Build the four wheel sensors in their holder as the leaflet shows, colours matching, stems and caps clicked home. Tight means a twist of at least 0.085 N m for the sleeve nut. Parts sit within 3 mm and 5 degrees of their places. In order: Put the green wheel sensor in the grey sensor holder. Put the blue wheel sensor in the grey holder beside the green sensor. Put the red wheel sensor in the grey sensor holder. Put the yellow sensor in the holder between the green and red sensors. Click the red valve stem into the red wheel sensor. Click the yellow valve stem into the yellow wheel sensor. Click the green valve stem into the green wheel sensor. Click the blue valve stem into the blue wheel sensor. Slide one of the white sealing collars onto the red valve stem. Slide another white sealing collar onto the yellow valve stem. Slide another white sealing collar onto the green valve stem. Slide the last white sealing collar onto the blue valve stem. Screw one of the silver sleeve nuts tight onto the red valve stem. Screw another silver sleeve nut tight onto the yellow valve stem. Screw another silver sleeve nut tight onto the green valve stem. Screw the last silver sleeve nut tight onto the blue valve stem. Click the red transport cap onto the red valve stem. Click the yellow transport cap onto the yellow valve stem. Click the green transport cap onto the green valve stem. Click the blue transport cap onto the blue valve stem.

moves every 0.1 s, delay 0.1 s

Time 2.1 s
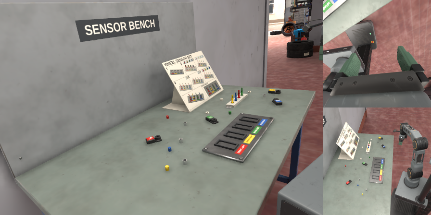C520 R648544444500600501583499556094e618479366

hold
R500498500
R500492500e500492500
R500483500e500483500
R500477500e500479500
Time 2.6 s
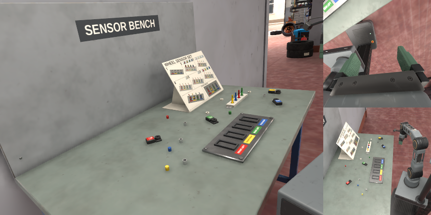C520 R648541444500600501583499555094e618478366

R500475500e500479499
R500476500e500479500
R500479500e500479500
R500480500e500480500
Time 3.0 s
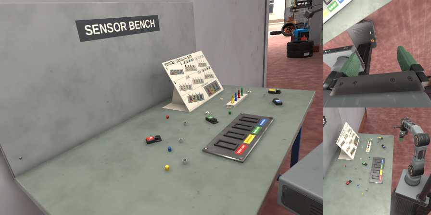C520 R648530444500600501583499555094e618468366

R500481500e500480500
R500481500e500480500
R500483500e500480501
R500488500e500481501
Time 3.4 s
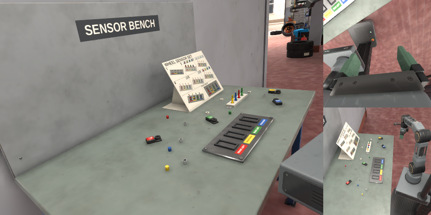C520 R648521444500600501583499555094e618459366

R500495500
hold
hold
hold
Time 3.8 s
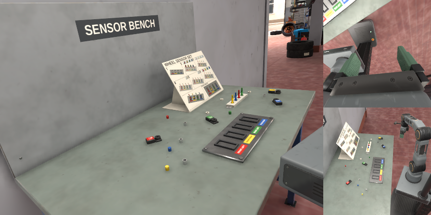C520 R648519444500600501583499555094e618455366

hold
R497501501
R493503503
R482510506500501500500
R471517509500501500460
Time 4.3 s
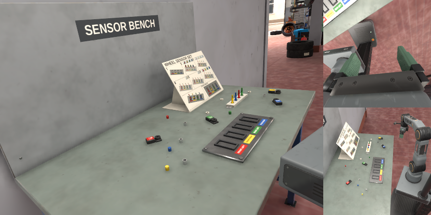C520 R647520445500600501583499555094e618455366

R462521512500502500500
R458523514500502500500
R456525514500502500500
R455526515
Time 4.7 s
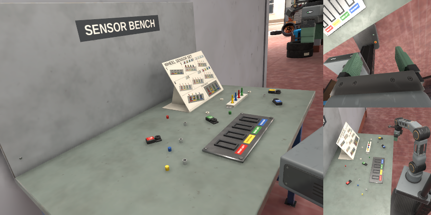C520 R632529450501600501585499553080e616455370

R456525515500502501500
R456525515500502501500
R455525515501502500500
R455525515501502500500
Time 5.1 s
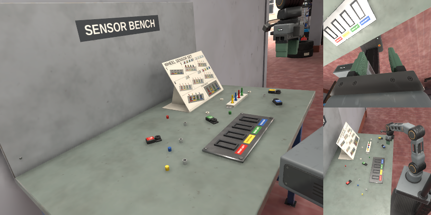C520 R612540458500600500586500551054e613458379

R457527514500502501500
R459530514500502501500
R460532514
R460533513500502500500
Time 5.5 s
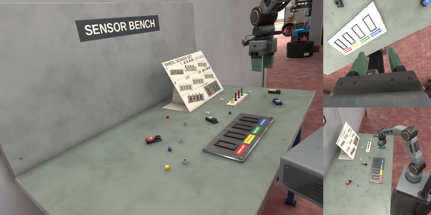C520 R595551464500600500588500548054e606464391

R460533513
R460533514501502501500
R461533513
R461533513501502500500
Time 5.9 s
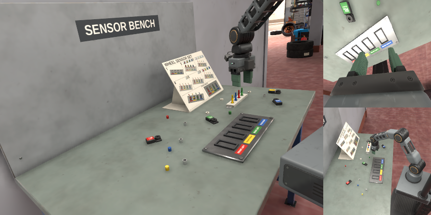C520 R575567471500600500589500546054e597473402

R461534514500502500500
R461534514
R462534513501501501500
R464533513501502501500
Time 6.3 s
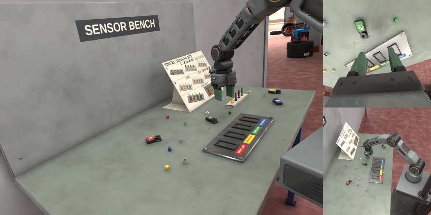C520 R560581477501600500590500544054e587488412

R471529510
R480524507500501500500
R490515504
R497507503
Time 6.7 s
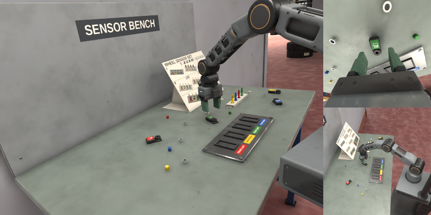C520 R545595482500600500591500542054e579503417

R499502501501500501500
hold
hold
hold
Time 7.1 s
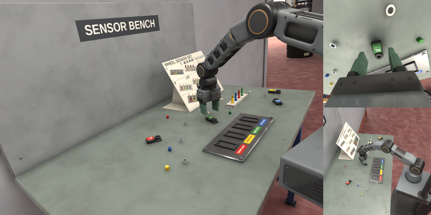C520 R544597482500600500591500541054e578505417

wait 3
R500502500
R500505500
R501511500500501500500
R501516500
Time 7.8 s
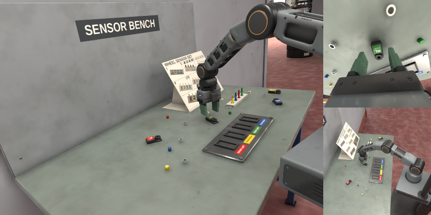C520 R544599482500600500591500541054e578505418

R500517501
R500515501
R500509500
R500504499
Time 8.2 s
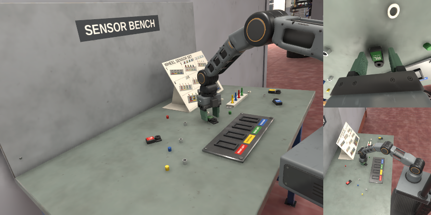C520 R544605483500600500591500541054e578510419

hold
hold
R500500501500500500460
R500500501500500500460
R500500500500500500460
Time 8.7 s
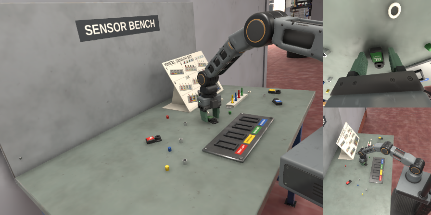C520 R544606483500600500591500541054e578511419

R500499500500500500460
R500499500500500500461
R500500500
hold
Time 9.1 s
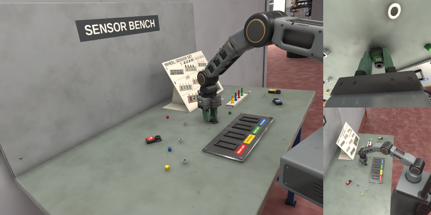C520 R544606483500600500591500541029e578511419

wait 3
R500497500
R501492499500501500500
R502483498500504500500
R504477496500509500500
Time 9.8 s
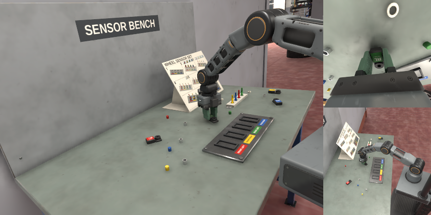C520 R545604482500600500592500539029e578509419

R507479493500518500500
R510485489500527500500
R512490487500531500500
R514492486500533500500
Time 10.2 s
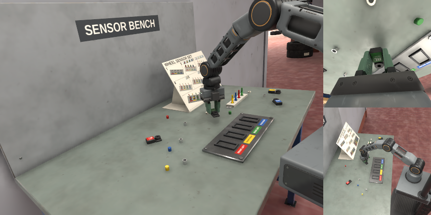C520 R548596478500600501600500508029e580500416

R514493486500534500500
R513493485500535500500
R513493485500534500500
R513494486499534500500
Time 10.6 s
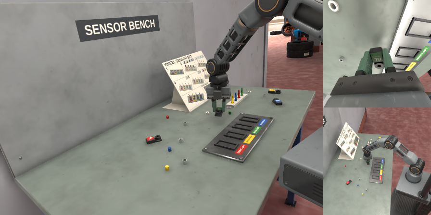C520 R553593473499600501593501463029e583491412

R514495486499534500500
R514496485500534500500
R513497485500534500500
R513500486500535500500
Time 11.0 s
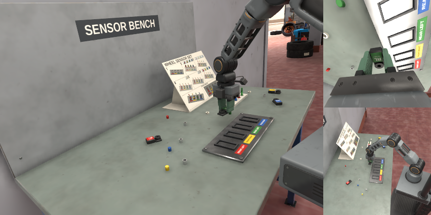C520 R560591465499600501556501417029e586484409

R513502487500534500500
R514503486500534500500
R513502485500534500500
R513503485499534500500
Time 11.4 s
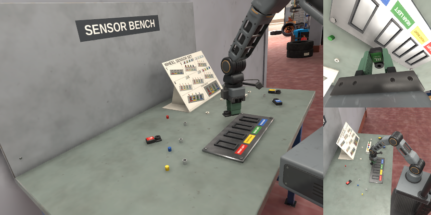C520 R565592458499600502506502400029e589480406

R513503486499534500500
R514503486500534500500
R513505487500531499500
R510508488500527499500
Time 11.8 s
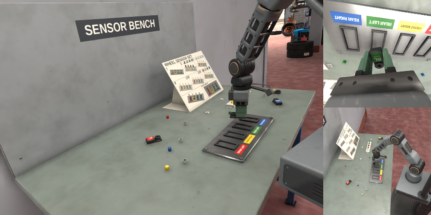C520 R571593452499600501456501410029e591477404

R506513492500518500500
R504515496500509500500
R502512499500504500500
R500506500
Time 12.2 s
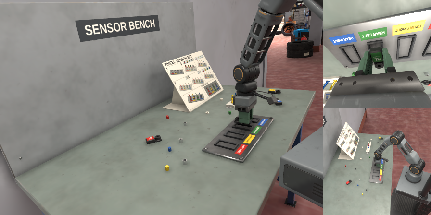C520 R574599449500600501436501423029e591478405

R500502500
hold
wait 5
R500500501
R500501502
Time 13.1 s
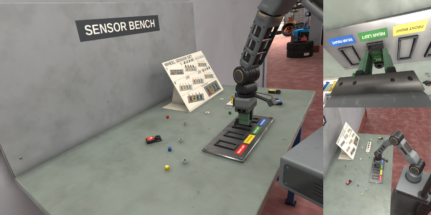C520 R574600449500600501435501424029e591479406

R500502502
R500503501
R500505500
R500506499
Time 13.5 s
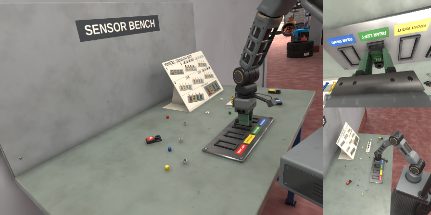C520 R574601450500600501435501424029e591480407

R500505500
R500505500
R501505500
R500505500
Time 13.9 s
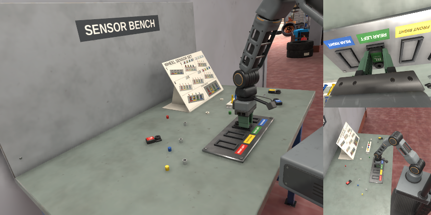C520 R574603450500600501435501424029e590481408

R500505500
R500506500
R500500500
hold
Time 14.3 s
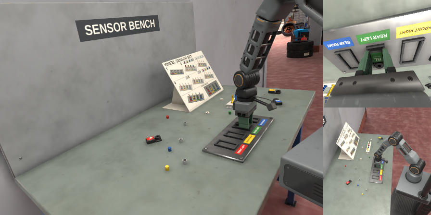C520 R574604450499600501435501424029e590482409

R500500500500500500500
hold
hold
hold
R500500500500500500510
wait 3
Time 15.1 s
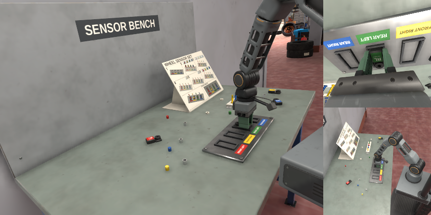C520 R574604450499600501435501424029e590482408

hold
hold
hold
hold
R500497500500500500507
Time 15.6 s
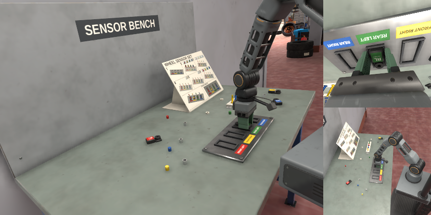C520 R574604450499600501435501424039e590482408

R501492500
R505481500500498500500
R512471501500496500500
R525470502500491500500
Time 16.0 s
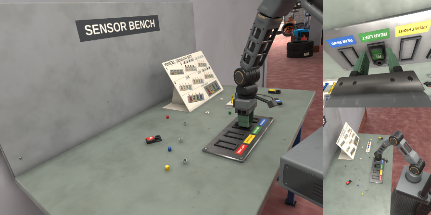C520 R574600450499600501436501423046e592479406

R536474503499485500500
R542477504499483500500
R545479504500482500500
R547480503500481499500
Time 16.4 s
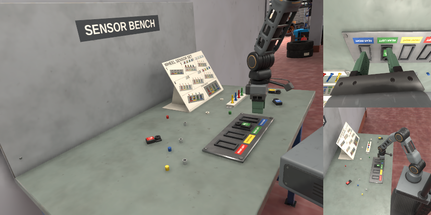C520 R587589450499600501450500414046e602470400

R547483503500481499500
R546489504500481500500
R547495504500481500500
R547498505500481499500
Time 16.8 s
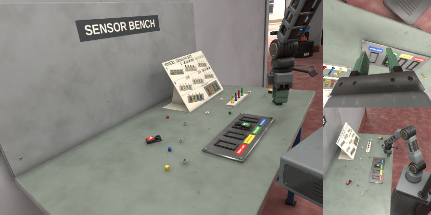C520 R610580451499600501480501402046e612466395

R546500504500481499500
R544501504500482499500
R539501504500484499500
R527501503500489500500
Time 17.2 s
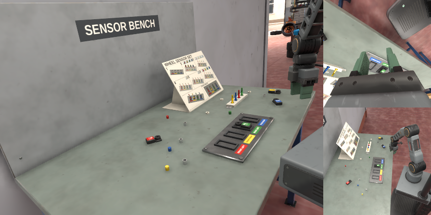C520 R630580452500600501509501400046e621467396

R516500501500494500500
R507500500500497499500
hold
hold
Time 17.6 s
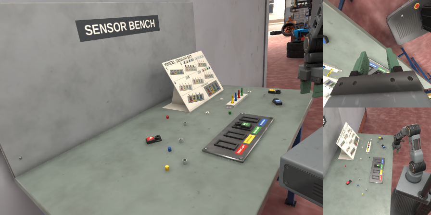C520 R639580452500600501520501402046e624468396

R500500501 B501500501
B508500508
B521500521
B536501536
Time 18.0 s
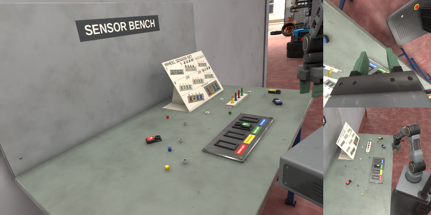C520 R638580453500600501521501402046e623468398

R497501501 B547502548
B554503555
B557503556
B554503552
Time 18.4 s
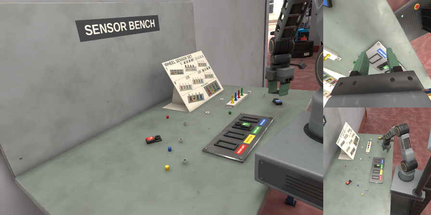C520 R609580470500600501534501406046e603468413

B547502545
R501499499 B536501534
R501499500 B522501520
hold
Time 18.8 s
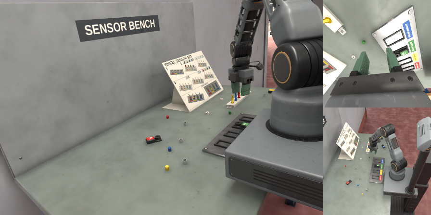C520 R578580484500600501547500412046e580468426

R503499499
hold
hold
hold
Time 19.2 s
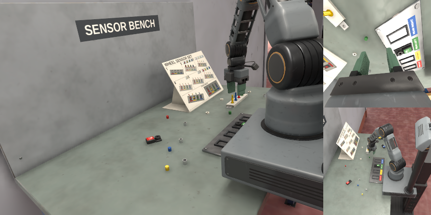C520 R576580485500600501548501412046e578468427

R500500500
hold
hold
hold
R503500501500499500500
